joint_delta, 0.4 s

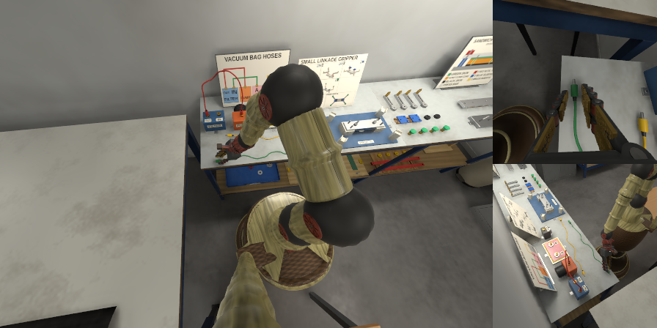R joints -9 -1 55 105 90 27 19, 476 195 37, 23 49 -84, 97 -13 18, 30. Torso joints 257. Camera 35 176 866, 40 -12 -91, -28 -96 0

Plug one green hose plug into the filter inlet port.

R491505523479526497482500
